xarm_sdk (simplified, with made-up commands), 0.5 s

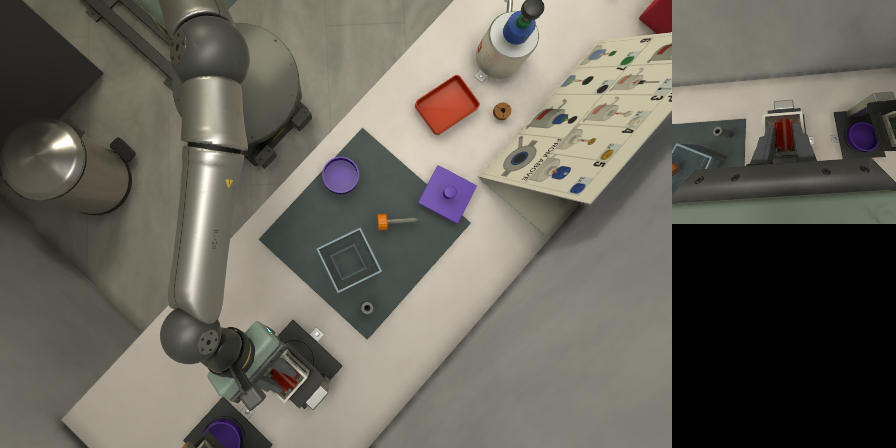R 721 -432 213, 60 1 -80, 0 -100 0, 23. Camera 687 -253 1072, -8 8 -99, 74 67 -1
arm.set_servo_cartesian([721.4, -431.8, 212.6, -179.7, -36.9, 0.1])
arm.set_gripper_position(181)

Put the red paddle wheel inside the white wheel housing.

arm.set_servo_cartesian([721.5, -431.6, 204.2, -179.7, -36.9, 0.1])
arm.set_gripper_position(137)
